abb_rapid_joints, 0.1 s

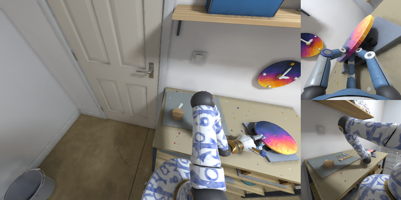R joints -10 69 -40 131 -134 70 27, 434 -374 58, 46 -89 0, -11 -6 -99, 3, tips 0 -13 145, 2 6 145, -7 5 144. Torso joints 522. Base. Camera 17 171 685, 65 17 -74, 25 -97 0
MoveAbsJ [-10.3,68.8,-39.6,130.8,-134.4,69.9,26.8], vmax, fine, tool0;
g_MoveTo 3.0;
Set_thumb [0.0,-12.9,145.5];
Set_index [2.2,6.2,144.9];
Set_middle [-7.1,5.4,143.6];
Set_torso [522.0];
Set_base [0.0,0.0,0.0];

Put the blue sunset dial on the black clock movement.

MoveAbsJ [-10.2,69.4,-39.4,130.6,-134.4,70.5,27.1], vmax, fine, tool0;
g_MoveTo 34.3;
Set_thumb [0.0,16.7,124.9];
Set_index [-28.3,-16.0,111.1];
Set_middle [22.4,-13.3,115.6];
Set_base [-0.1,0.1,0.0];
